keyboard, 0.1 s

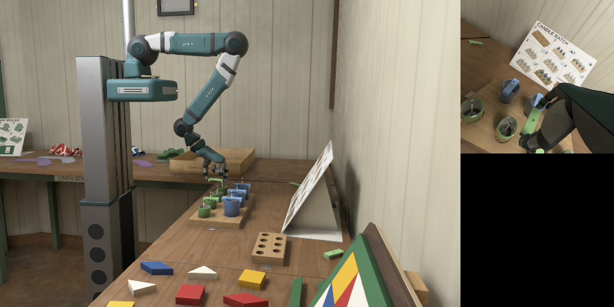R -53 331 1340, 6 98 17, 95 0 -32, 38, tips 15 9 124, 15 79 126, 6 44 63. Base. Camera 456, 0 17 99, 100 0 0

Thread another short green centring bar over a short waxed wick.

> f3 w2 x15
